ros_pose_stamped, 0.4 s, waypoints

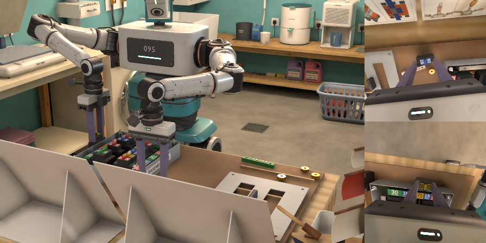R 382 -90 78, 0 0 -100, -100 0 0, 41. L 597 276 97, 0 0 -100, 7 -100 0, 58. Base. Camera 1746 979 749, -83 -44 -34, -46 89 -1
right_pose: {position: {x: 0.3825, y: -0.0897, z: 0.0782}, orientation: {x: -0.706, y: 0.709, z: -0.001, w: 0.001}}
right_gripper: {position: 0.0412}
left_pose: {position: {x: 0.5970, y: 0.2756, z: 0.0974}, orientation: {x: 0.999, y: 0.037, z: 0.001, w: 0.001}}
left_gripper: {position: 0.0582}
base: {forward: 0.0000, left: 0.0000, turn_left: 0.000}

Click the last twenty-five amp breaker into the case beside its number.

right_pose: {position: {x: 0.3836, y: -0.0808, z: 0.1501}, orientation: {x: -0.659, y: 0.752, z: 0.000, w: -0.002}}
right_gripper: {position: 0.0314}
left_pose: {position: {x: 0.5970, y: 0.2755, z: 0.0974}, orientation: {x: 0.999, y: 0.037, z: 0.001, w: 0.001}}
